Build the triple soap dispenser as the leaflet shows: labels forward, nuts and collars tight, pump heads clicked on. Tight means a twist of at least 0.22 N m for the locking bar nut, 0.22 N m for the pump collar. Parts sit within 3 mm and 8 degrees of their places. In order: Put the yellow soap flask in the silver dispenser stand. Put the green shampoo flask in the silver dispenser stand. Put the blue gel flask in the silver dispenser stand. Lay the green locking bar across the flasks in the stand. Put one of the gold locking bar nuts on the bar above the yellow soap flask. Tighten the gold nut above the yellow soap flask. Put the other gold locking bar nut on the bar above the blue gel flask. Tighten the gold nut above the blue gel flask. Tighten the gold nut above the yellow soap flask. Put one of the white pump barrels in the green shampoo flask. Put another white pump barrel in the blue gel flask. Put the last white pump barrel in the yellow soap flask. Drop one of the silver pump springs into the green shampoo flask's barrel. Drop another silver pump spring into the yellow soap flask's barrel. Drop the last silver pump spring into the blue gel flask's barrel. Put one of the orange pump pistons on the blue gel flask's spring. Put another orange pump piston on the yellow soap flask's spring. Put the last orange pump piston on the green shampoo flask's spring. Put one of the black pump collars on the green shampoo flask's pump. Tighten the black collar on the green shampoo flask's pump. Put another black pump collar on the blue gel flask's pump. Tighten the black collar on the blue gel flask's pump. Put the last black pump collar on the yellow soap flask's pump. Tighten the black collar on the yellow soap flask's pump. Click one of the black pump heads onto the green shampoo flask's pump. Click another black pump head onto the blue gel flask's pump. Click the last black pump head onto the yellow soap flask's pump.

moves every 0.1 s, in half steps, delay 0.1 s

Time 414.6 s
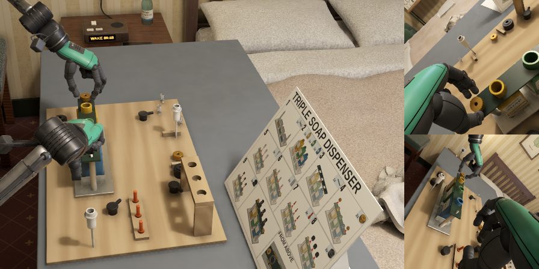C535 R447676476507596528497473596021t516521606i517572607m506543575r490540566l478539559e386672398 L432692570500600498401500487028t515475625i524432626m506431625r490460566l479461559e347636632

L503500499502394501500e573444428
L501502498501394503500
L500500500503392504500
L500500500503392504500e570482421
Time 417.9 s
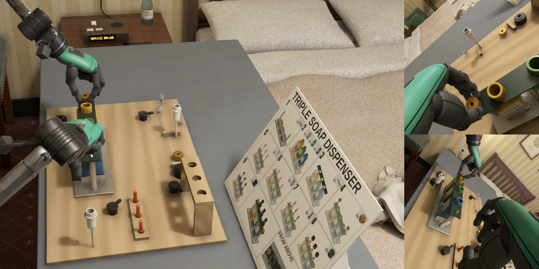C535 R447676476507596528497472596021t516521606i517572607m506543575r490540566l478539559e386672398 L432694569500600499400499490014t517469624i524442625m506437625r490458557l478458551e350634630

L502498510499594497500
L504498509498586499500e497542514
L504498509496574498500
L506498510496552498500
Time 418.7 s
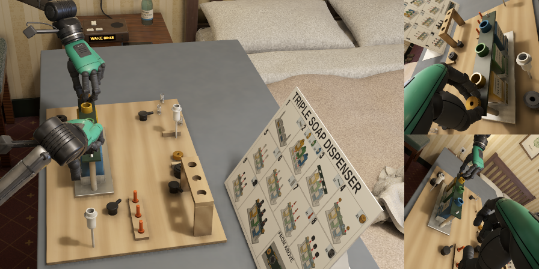C535 R446676476508596528497473596021t516521606i517572607m506543575r490540566l478539559e386673398 L432694569499600499432500574015t517469624i524441625m506436625r490458556l478458551e347646635

hold
L502500501500500500500
hold
hold
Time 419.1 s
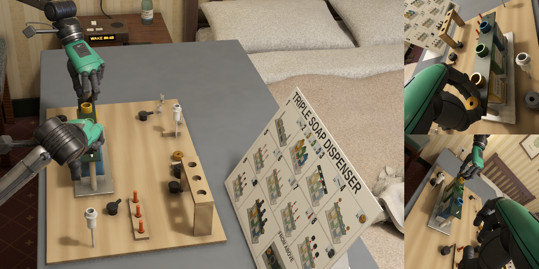C535 R446676476508596528497473596021t516521606i517572607m506543575r490540566l478539559e386673398 L431694569499600498433501574014t516469624i524442625m506436625r490458556l478458551e346646636

Li499503499
L500500500500500500500
hold
hold
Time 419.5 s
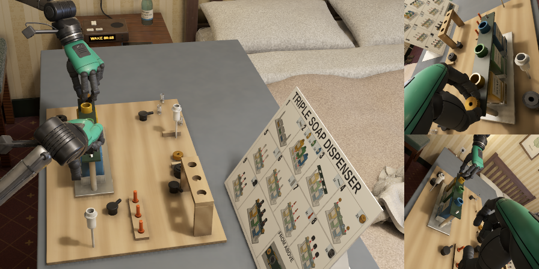C535 R446676476508596528497473596021t516521606i517572607m506543575r490540566l478539559e386673398 L431694569499600498433501574015t514469624i523442625m506436626r490458556l478458551e346646636

hold
L500500500
hold
hold
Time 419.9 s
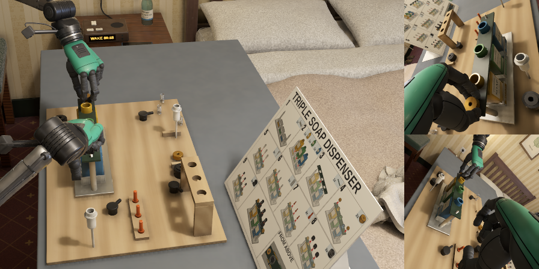C535 R447676476507596528497473596021t516521606i517572607m506543575r490540566l478539559e386673398 L431694569500600498433501574014t513469624i523442625m506435626r490458556l478458551e346646636

Lt499487496m500510496
Lt499488497m500508497
Lt500495499i500501500m500503499
Lt500500499i500499500m500499500
Lt500501500m500499500
Lt500501500i500498500m500498500
Lt500502500i500497500m500498500
Lt500504500i500495500m500496500
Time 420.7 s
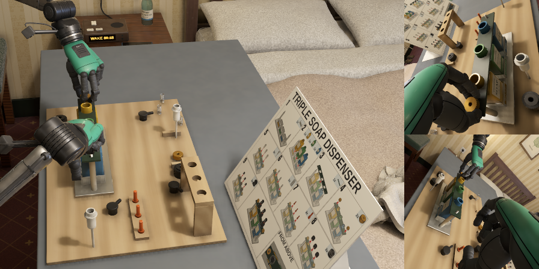C535 R447676476507596528497473596021t516521606i517572607m506543575r490540566l478539559e386673398 L431694569499600498433501574019t513471624i524440625m506433626r490458556l478458551e346646636

Lm500498500
Li500495500r500501502l500501502
Lt501501500i500496500r500501504
L500498500t502500500m500501499r501503505l501502505
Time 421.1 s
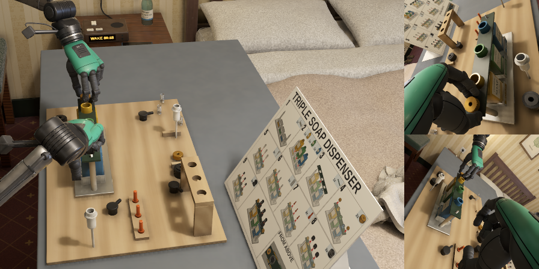C535 R447676476507596528497473596021t516521606i517572607m506543575r490540566l478539559e386673398 L431694569499600498433501574027t513475624i523435625m506431626r490458557l478459552e346646636

L504494505500480500500i500498501
L512490508500454500500i500498501m500501500r500501503l501501504
L510488507500432500500l500500502
L504490502500418500500r500500502l500500502e495468493
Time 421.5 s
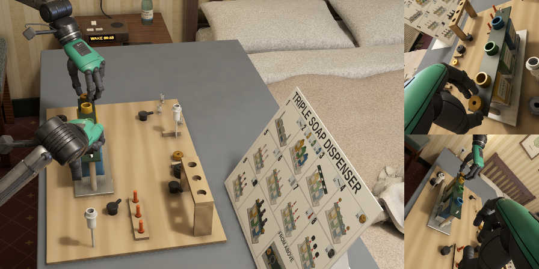C535 R447676476507596528497473596021t516521606i517572607m506543575r490540566l478539559e386673398 L433693570499600498418501558028t514475624i523432626m506432625r490461562l479460557e345645636

L501494498502408501500r500500502
L501496498502402501500
L503500499502400501500r500500502l500500501e548454464
L503500499502396501500r500499501
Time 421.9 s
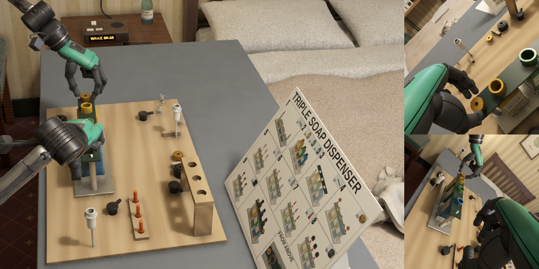C535 R446676476507596528497473596021t516521606i517572607m506543575r490540566l478539559e386672398 L433692570500600498400500494028t514475624i523432626m506432625r490461565l479460559e347638633

L503500499502394501500r500499501e571444436
L502498501502394501500
L502498501504394502500
L500502500503394504500t501499501e572476422
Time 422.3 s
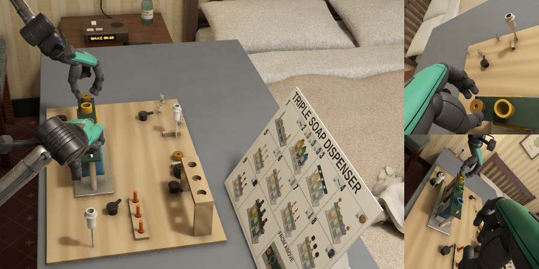C535 R447676476508596528497473596021t516521606i517572607m506543575r490540566l478539559e386673398 L433692570502600498432500427028t514476624i523432626m506432625r490460566l478460559e361628621

L500502500503392504500
L499500502501392503500t501499500e557494428
L500502500501394503500e544484424
L500502500501394503500e533482427
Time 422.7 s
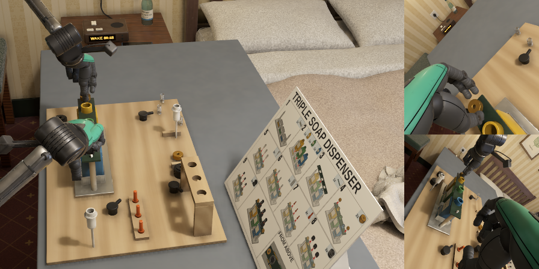C535 R447676476507596527497473596021t516521606i517572607m506543575r490540566l478539559e386673398 L434693571502600500504500400028t515475625i523432626m506432625r490460566l478460559e374625606

L498504499501404503500e530500446
L499506502501422503500e521502459
L499508502499448502500t500495500i500506500m500505500
L500504500500476500500
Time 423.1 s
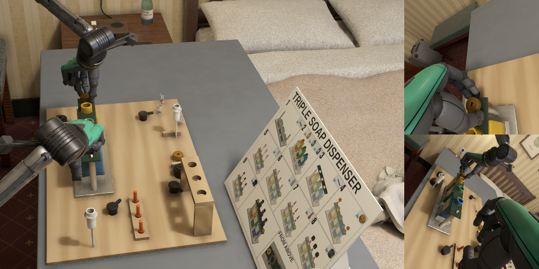C535 R447676476507596528497473596021t516521606i517572607m506543575r490540566l478539559e386673398 L434694571500600501563501422027t515474624i523432626m506432626r490460566l478460559e381624594

L498502499500494500500t500495500i500506500m500506500
Lt500496500i500506500m500500499
Lt500501500i500506500
Li500506500
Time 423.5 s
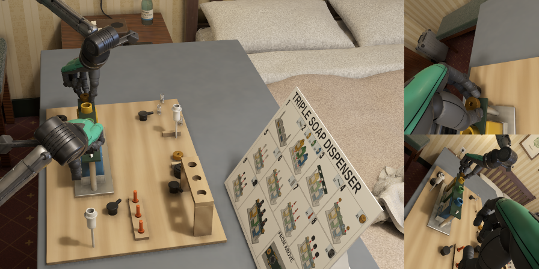C535 R447676476508596528497473596021t516521606i517572607m506543575r490540566l478539559e386673398 L434694571500600501568501426018t515470625i524440626m506434626r490460566l478460559e381624593

Lt500495499i500502499m500505499
Lt500489498i499504498m500507499r500500497l501500498
L500498500500510500500
L500498500500532500500t500490497i499504498m500506498r500500497l501500497e490486502
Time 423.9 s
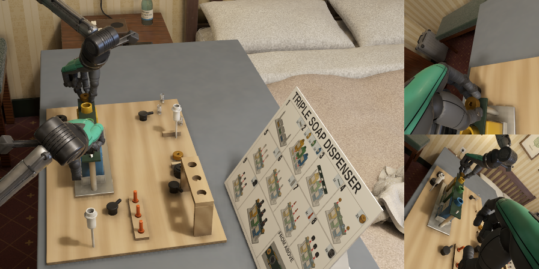C535 R447676476507596528497473596021t516521606i517572607m506543575r490540566l478539559e386673398 L434694571500600501567501426015t515469625i524442625m506435626r490460564l479460558e381624593

L498500499500560500500m500507497r500500497
L498500499499584497500t500490497r500500497l500500498
L498498499499600497500t499489496r500500497l500500498e459472535
L498498499500606500500t499487496m500507497r500500497l500500498
